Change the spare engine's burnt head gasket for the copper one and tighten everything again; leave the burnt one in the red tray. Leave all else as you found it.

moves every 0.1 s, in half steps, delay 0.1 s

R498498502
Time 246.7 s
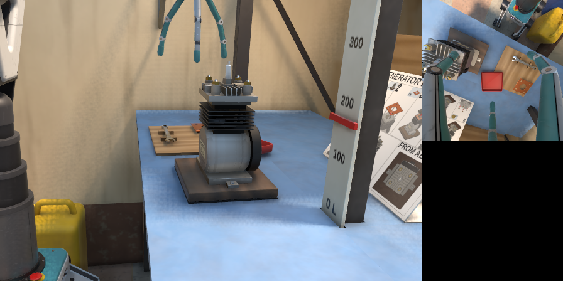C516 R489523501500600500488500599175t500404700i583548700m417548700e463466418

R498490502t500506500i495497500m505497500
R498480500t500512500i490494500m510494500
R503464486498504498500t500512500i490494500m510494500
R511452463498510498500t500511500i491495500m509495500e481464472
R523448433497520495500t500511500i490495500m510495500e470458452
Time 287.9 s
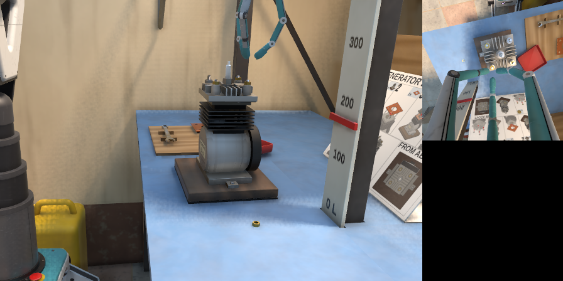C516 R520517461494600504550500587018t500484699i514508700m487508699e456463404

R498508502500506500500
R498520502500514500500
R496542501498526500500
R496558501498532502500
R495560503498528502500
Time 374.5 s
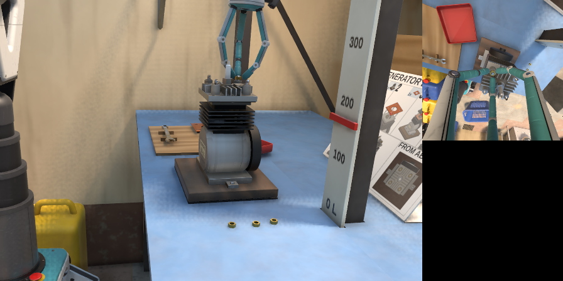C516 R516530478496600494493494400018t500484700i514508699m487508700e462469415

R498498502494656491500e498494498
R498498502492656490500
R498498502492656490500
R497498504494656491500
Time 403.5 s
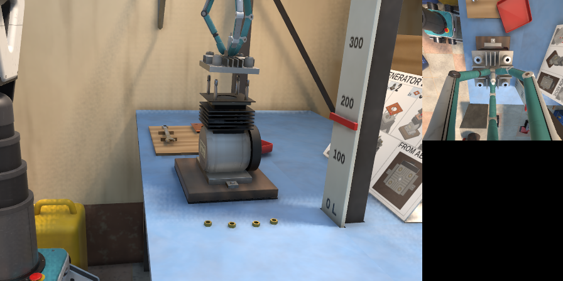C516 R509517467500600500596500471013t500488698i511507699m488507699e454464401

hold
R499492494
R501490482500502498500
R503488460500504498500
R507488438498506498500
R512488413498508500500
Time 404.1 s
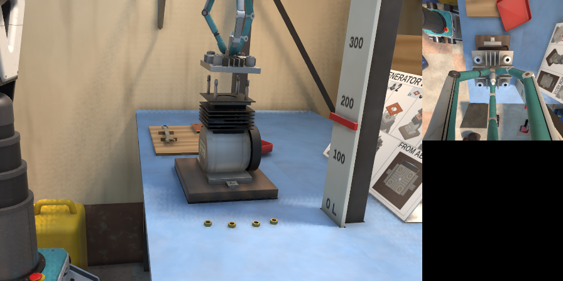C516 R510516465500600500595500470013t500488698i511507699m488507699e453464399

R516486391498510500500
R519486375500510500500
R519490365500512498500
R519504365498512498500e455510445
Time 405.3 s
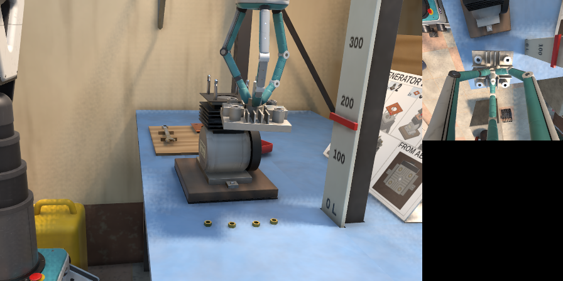C516 R519535411501600499588499453013t500488698i511507699m488507699e436474377

R509614427498512498500
R509614427498512498500
R509612428498512498500
R508608432498510498500t499526489i463478479m539479478
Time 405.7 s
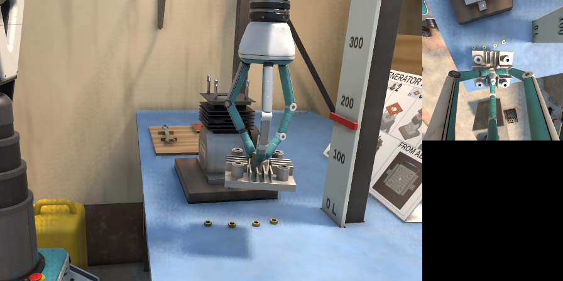C516 R521555399502600499585498447013t500488698i511507699m488507699e433482374

R507600440498510498500
R504586456
R501570472500506498500
R499550486t499527489i462479478m539477478
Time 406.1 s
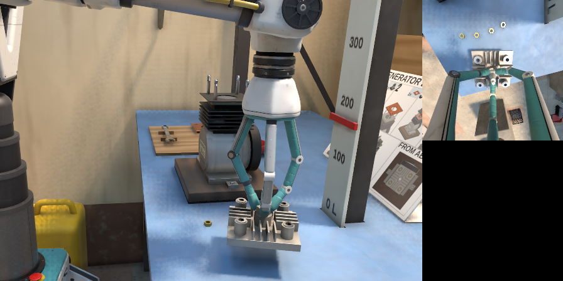C516 R523573388502600498582497442013t500488698i511507699m488507699e433488374

R497532495
R498520500
R498514502
R498510502
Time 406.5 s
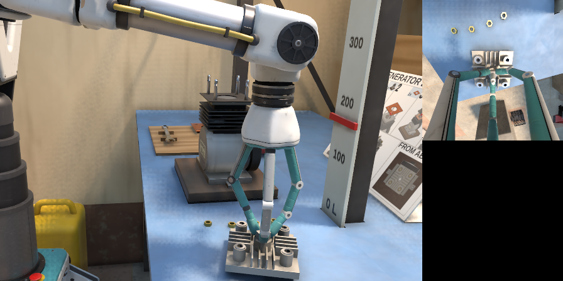C516 R523581386502600499581497441013t500488698i511507699m488507699e433491375

R497506504
R497502504
hold
R496496501
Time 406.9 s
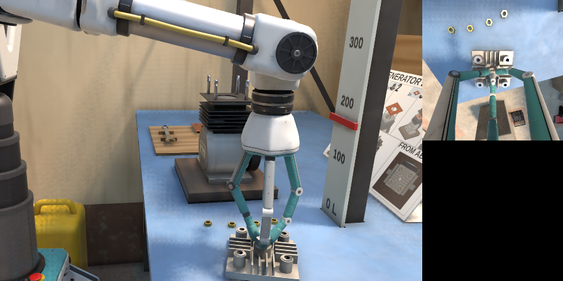C516 R523583386502600498581497441013t500488698i511507699m488507699e434492375

R496498501t499520493i471483486m530483485
Rt500507498i490494496m511494496
Rt500499500i501500500m499500500
Rt500499500i501501500m499501500
Rt500498500i501501500m499501500
Rt500498500i501501500m499501500
Rt500494500i505503500m495502500
Rt500493500i508504500m493503500
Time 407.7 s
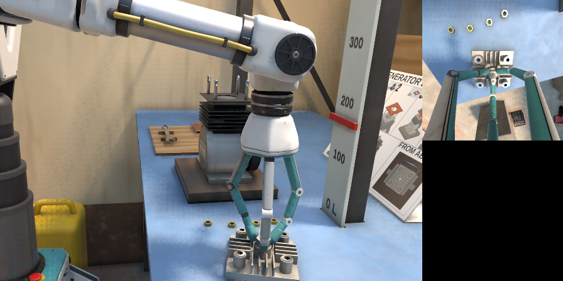C516 R523584386503600498581497441020t500485699i514509699m486509699e434492375

Rt500494501i506503500
Rt500496501
hold
hold
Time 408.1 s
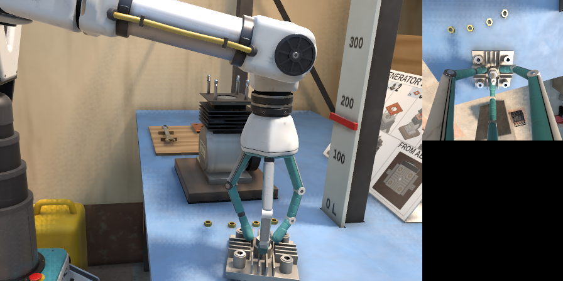C516 R523584386502600498581497441035t500476699i521513699m479512699e434492375

R498484502
R498468502t500497500i503501500m497502500e504486501
R498438502t500491500i508504500m493504500
R497410506t500486500i512506500m488507500
R494386521500496500500t500484500i514508500m486508500
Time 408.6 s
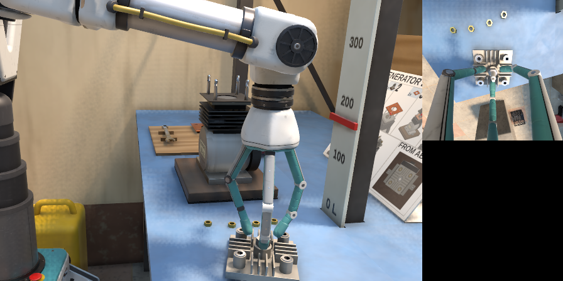C516 R523580386503600498581497441042t500472700i524514699m476514699e433490374

R491372539500492500500t500484500i515509500m485509500
R487372561500488502500t500483500i515509500m485509500
R484374578500486502500t500483500i515509500m485509500
R483378590500486502500t500483500i515509500m485509500
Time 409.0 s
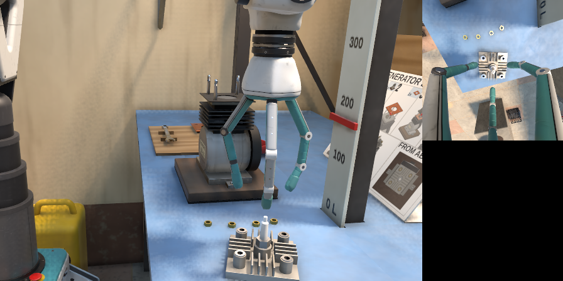C516 R522561391503600499583497444085t500451700i542524699m458524699e432484373

R483380594500486502500t500484500i515508500m485508500
R483382594500486502500
R480384596502484502500i505503500m495503500e524456525
R479392604502484502500
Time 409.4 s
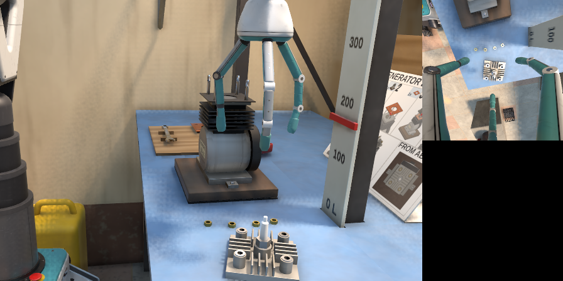C516 R520542406503600499587497451127t500430700i561535700m440535700e434478375

R477404612502486502500
R475426626500486502500
R475448634500486502500
R474468642500486502500
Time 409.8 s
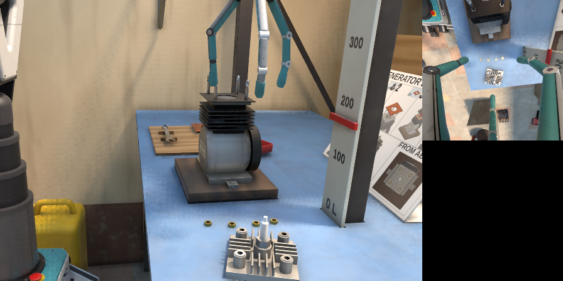C516 R517527423502600499591498458129t500429700i562536700m439536700e439471381

R474484644502486502500
R473496635502486502500
R476502622502488502500e538492548
R480504596502490500500
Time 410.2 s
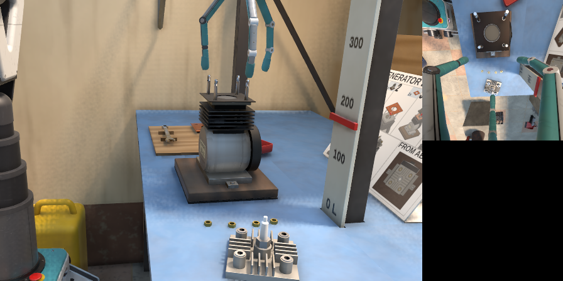C516 R513523446501600499594499466129t500429700i562536700m439536700e447469389

R486502567
R491500537
hold
hold
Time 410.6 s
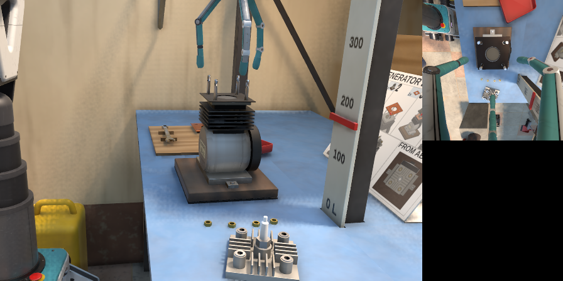C516 R511524458501600500595499470129t500429700i562536700m439536700e451468395

hold
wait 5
R497504504
R497512504
R497530504500498502500
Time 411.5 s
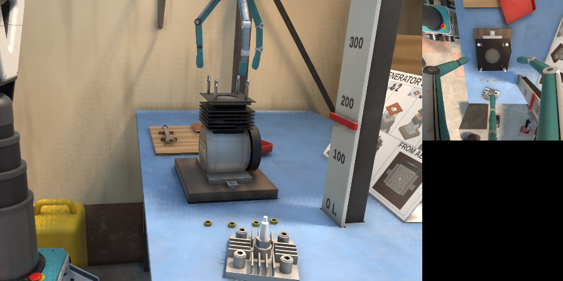C516 R511524459501600500595500470129t500429700i562536700m439536700e451468395

R498544502
R498558502
R498564502
R497558504
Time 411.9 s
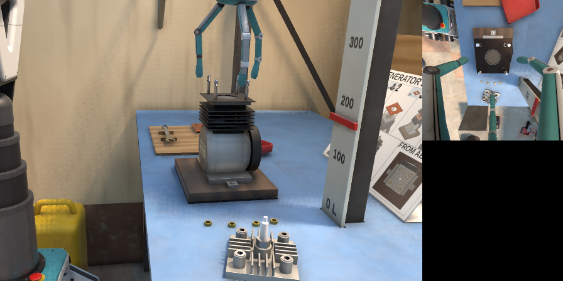C516 R511531459500600500596500471129t500429700i562536700m439536700e451471395

R497548504
R497534504
R498524502
R498514502
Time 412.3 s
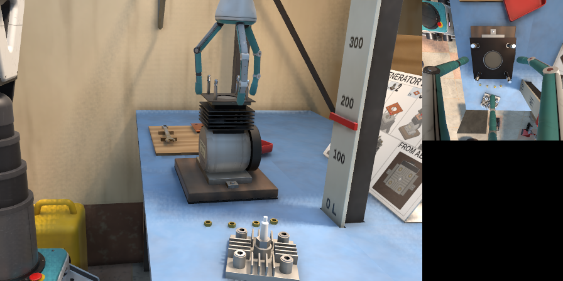C516 R511539459499600500596501471129t500429700i562536700m439536700e451475394

R498508502
hold
hold
hold
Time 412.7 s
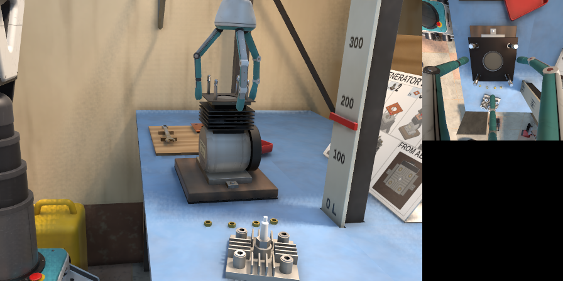C516 R511542459499600500596501471129t500429700i562536700m439536700e451476394

Rt500505500i496497500m504497500
Rt500511500i491495500m509494500
Rt500511500i490494500m510494500
Rt500499500i499499500m501500500
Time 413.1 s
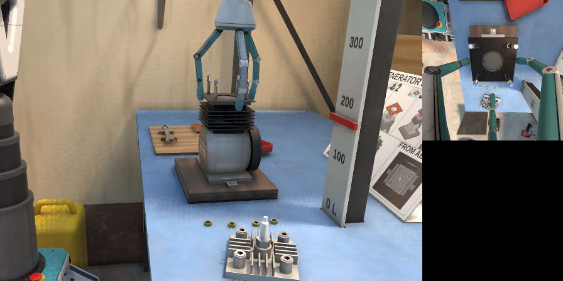C516 R511542459500600500596500471117t500435700i557534699m445531700e451476394

Rt500502500i495495500m502499500
hold
Rt500506500i493495500m505497500
Rt500506500
R497494504t500506500i494494500
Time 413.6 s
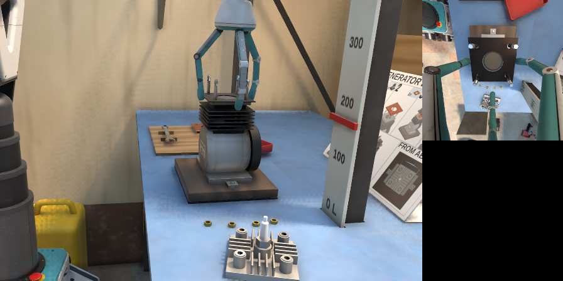C516 R511542459500600500596500471114t500435699i556533699m449530700e451476394

hold
R497492504
hold
hold
hold
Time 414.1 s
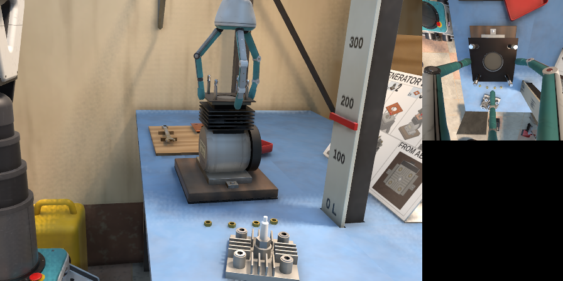C516 R511541460500600500596500471111t500436699i556534699m451528700e451475394

hold
hold
R497494504
R497490504
R497484504i495492501
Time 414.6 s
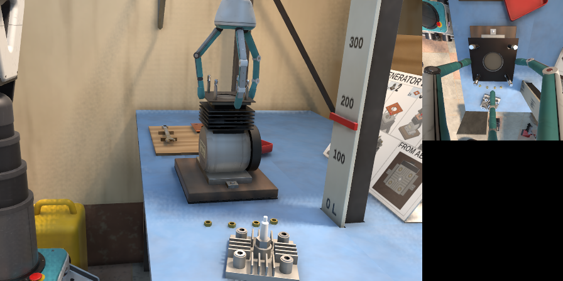C516 R511541460500600500596500471111t500436699i556534699m451528700e451475394

R498478502
R498472502
R498466502
R497462504
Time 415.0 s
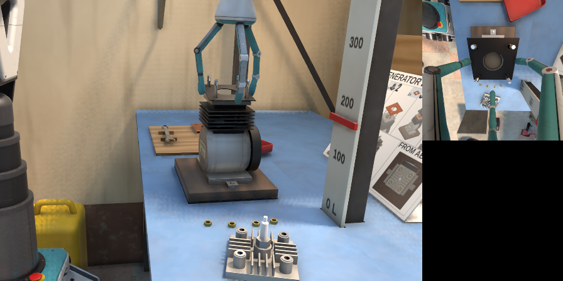C516 R511538460500600500596500471112t500436699i557533700m451528700e451474394

R497460504
R497460504
R498460502
R498460502
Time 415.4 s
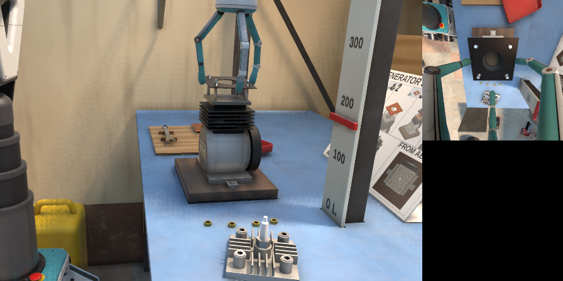C516 R511532460500600500596500471112t500436699i557533700m451528700e452472395

R498460502
R497462504
R497466504t500506500i491495500m503498500
R498474502t500506500i492499500m505497500
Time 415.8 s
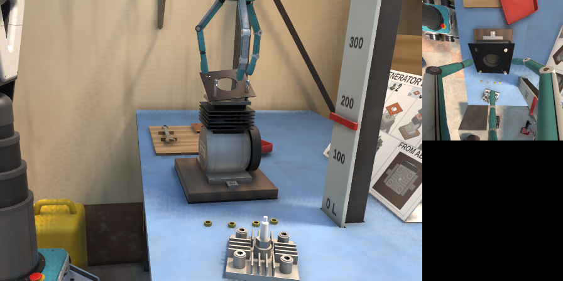C516 R511526460500600500596500471103t500441699i552527700m451528700e452470395

R498482502t500501500i499502500m500501500
Rt500499500i502502500m498501500
Rt500499500
R496496501
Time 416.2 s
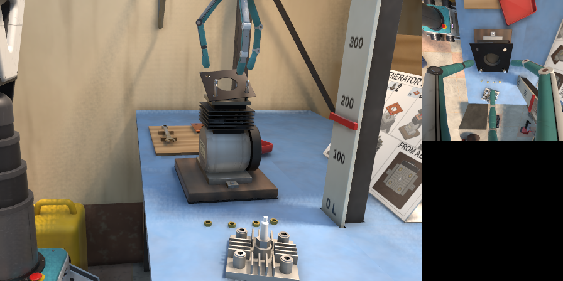C516 R511524460500600500596500471100t500443699i549528700m452528700e452469396

hold
hold
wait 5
R498500500t500497500i503502500m497502500
R499502496500500498500t500491500i508504500m492505500
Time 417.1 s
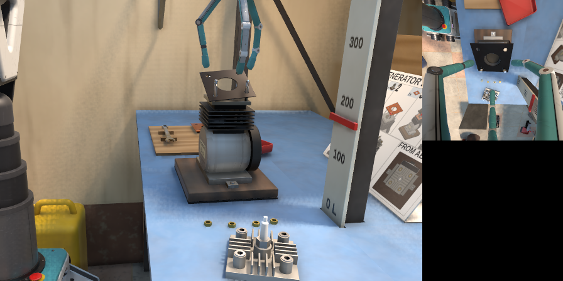C516 R511524460500600500596500471100t500444699i549528700m452528700e452469396

R500508488501500494500t500486500i512507500m488507500
R499512482501500492500t500489500m490506500
R498516475502500490500t500494500
R501520472502500488500
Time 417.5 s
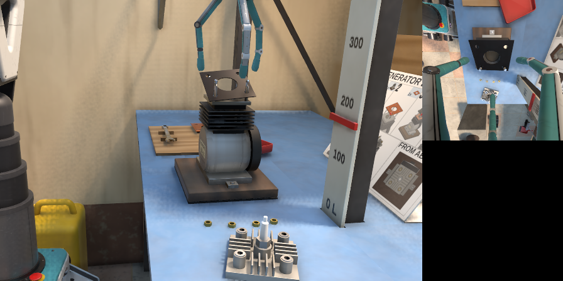C516 R511525458502600501596498471128t500430700i561535700m439535700e450469394

R501526474502502488500
R500530480502502488500
R498534487
R497536493501500494500
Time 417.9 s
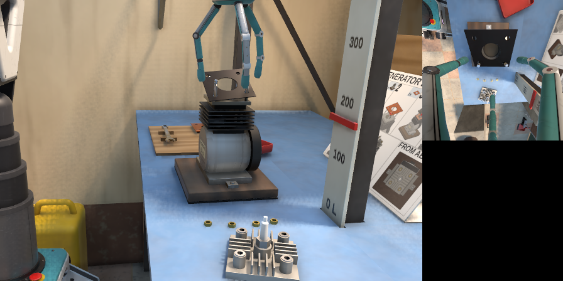C516 R512530453509600502595492470129t500429700i561535700m439536700e447472388

R496534497
R498530500
R498522502
R498516502
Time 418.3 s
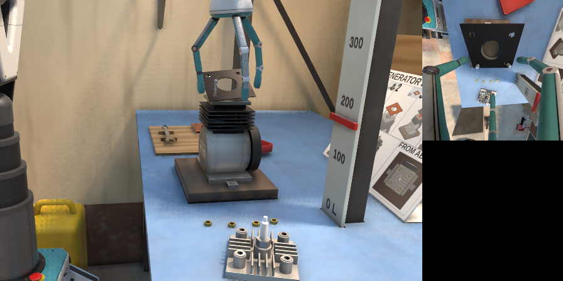C516 R512536453511599502595491470129t500429700i561535700m439536700e445475386

hold
R498502502
hold
hold
hold
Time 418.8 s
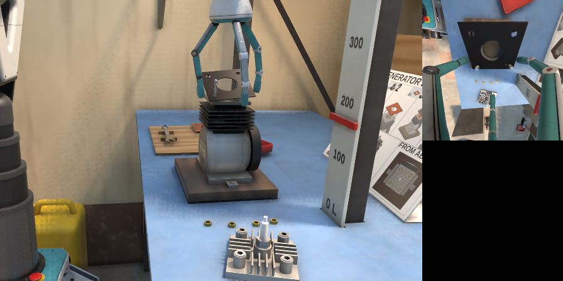C516 R512538453511599502595491470129t500429700i561535700m439536700e445476386

hold
Rt500503500i499499500m502499500
Rt500508500i494496500m506496500
Rt500512500i491495500m510494500
Rt500511500i491495500m510494500
Rt500502500i498499500m501500500
R500496502t500504500i495496500m501500500
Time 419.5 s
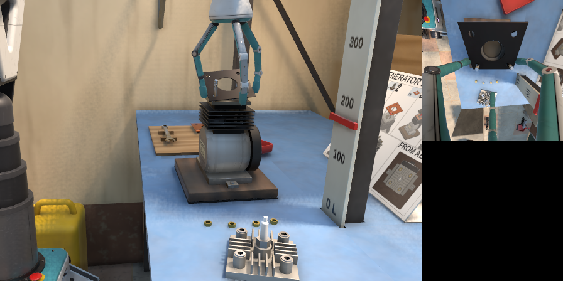C516 R512538453510599502595491470114t500436699i557533700m448530700e445476386

hold
R500494502
R500492502500500502500m501499500
R500488502499500506500
R500486502499500508500
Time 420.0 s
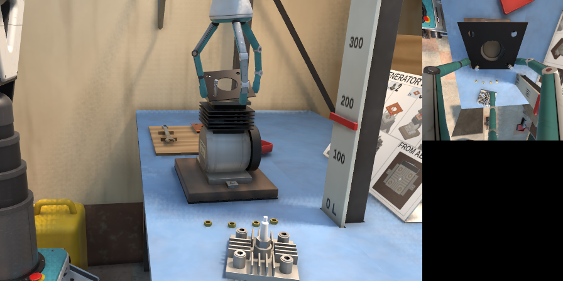C516 R512538453510599502595491470114t500435699i556533700m449530700e445476386

R499484504498500510500i497495500
R501482504498500510500t500508500i495497500m504498500
R501482504498500510500t500508500i495498500m505497500
R502486502497500508500t500507500i494498500m505497500
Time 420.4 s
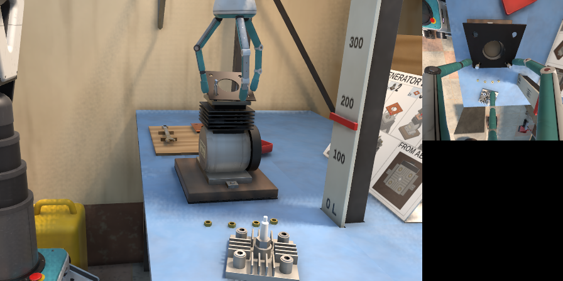C516 R512535453505600502595495470106t500440699i552529700m450529700e447475388

Rt500500501i499500500m499500500
R498494502t500498500i501501500
Rt500498500i502501500
Rt500499500m499501500
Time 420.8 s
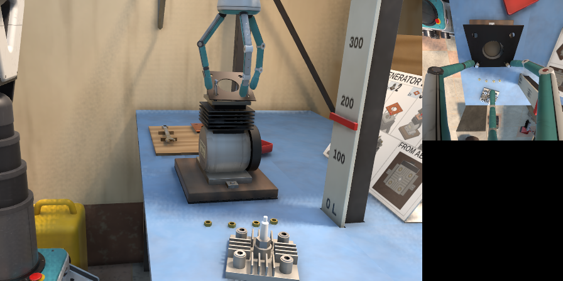C516 R513534453502600500596498471099t500443700i548528700m452528700e449474390

R498498502t500494500i506503500m494504500
R498498500t500488500i511506500m490506500
R498498500500500502500t500488500i511506500m489506500
R498498498
hold
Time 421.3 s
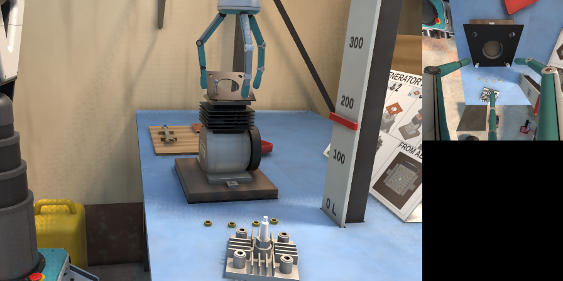C516 R513534452502600500596498471122t500432700i558534700m442533700e449474390

R498498498
R498498498500500502500
R498498498
R498502500
